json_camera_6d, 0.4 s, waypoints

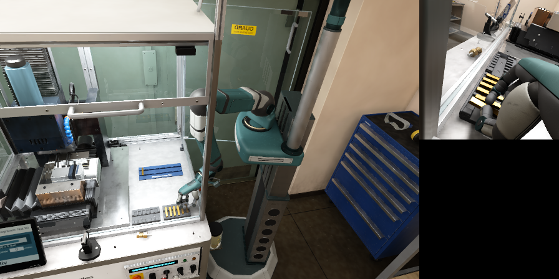R -106 308 1180, -12 97 19, -95 -6 -30, 0, tips 18 35 106, 19 54 108, 7 45 63. Base. Camera 1958, 7 -79 -62
{"arm": {"position": [-0.106, 0.308, 1.180], "rotation": [0.283, 0.214, -0.935, -0.951, -0.061, -0.302], "gripper": 0.000, "thumb": [0.018, 0.035, 0.106], "index": [0.019, 0.054, 0.108], "middle": [0.007, 0.045, 0.063]}, "base": [0.000, 0.000, 0.000]}

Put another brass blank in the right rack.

{"arm": {"position": [-0.108, 0.313, 1.184], "rotation": [0.283, 0.214, -0.935, -0.951, -0.062, -0.302], "gripper": 0.000, "thumb": [0.018, 0.041, 0.103], "index": [0.020, 0.048, 0.104], "middle": [0.007, 0.045, 0.062]}, "base": [0.000, 0.000, 0.000]}
